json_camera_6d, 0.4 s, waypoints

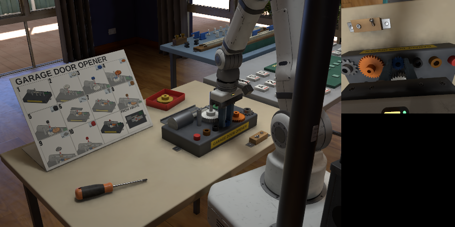R 186 27 1252, 2 89 45, -73 32 -60, 27. Base. Camera 645, -3 -90 -44
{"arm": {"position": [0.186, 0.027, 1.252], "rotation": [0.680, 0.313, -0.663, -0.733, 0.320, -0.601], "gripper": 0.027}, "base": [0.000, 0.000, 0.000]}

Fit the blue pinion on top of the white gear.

{"arm": {"position": [0.148, -0.090, 1.237], "rotation": [0.680, 0.313, -0.663, -0.733, 0.320, -0.601], "gripper": 0.018}, "base": [0.000, 0.000, 0.000]}
